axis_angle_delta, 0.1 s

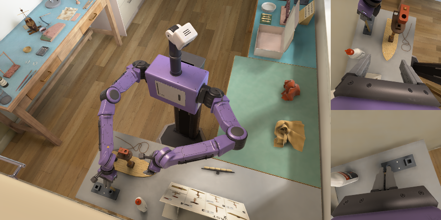R 730 -86 159, 46 3 -89, 7 -100 0, 7. L 545 100 300, 10 -49 -87, -98 -20 0, 82. Base. Camera 768 409 1380, -43 -31 -85, -49 87 -7

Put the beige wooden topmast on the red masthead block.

right position: -0.1 -0.1 0.5; rotation: 0.48 0.87 0.15 0.1; gripper: 0.0
left position: 0.0 0.0 0.0
base: 0.0 0.0 0.0
